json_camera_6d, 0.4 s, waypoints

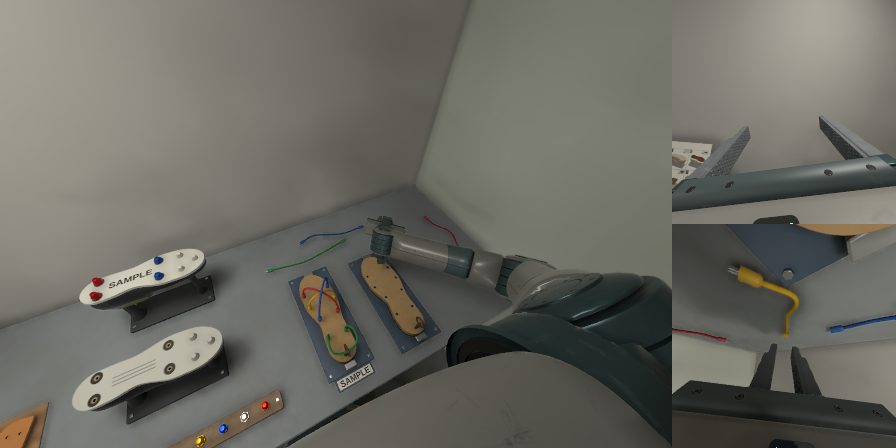R 188 -14 985, 20 -25 95, -96 -25 13, 26. L -626 142 203, -37 -65 67, 88 -47 4, 128. Base. Head -27 49. Camera 1602, 0 -66 -75
{"right": {"position": [0.188, -0.014, 0.985], "rotation": [-0.208, 0.935, 0.288, -0.958, -0.253, 0.131], "gripper": 0.026}, "left": {"position": [-0.626, 0.142, 0.203], "rotation": [-0.288, -0.601, -0.745, 0.883, -0.467, 0.036], "gripper": 0.128}, "base": [0.000, 0.000, 0.000], "head": [-0.469, 0.847]}

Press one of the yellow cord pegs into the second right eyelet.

{"right": {"position": [0.189, -0.012, 0.998], "rotation": [-0.178, 0.944, 0.279, -0.961, -0.227, 0.156], "gripper": 0.026}, "left": {"position": [-0.625, 0.142, 0.202], "rotation": [-0.287, -0.600, -0.746, 0.884, -0.467, 0.035], "gripper": 0.128}, "base": [0.000, 0.000, 0.000], "head": [-0.469, 0.847]}
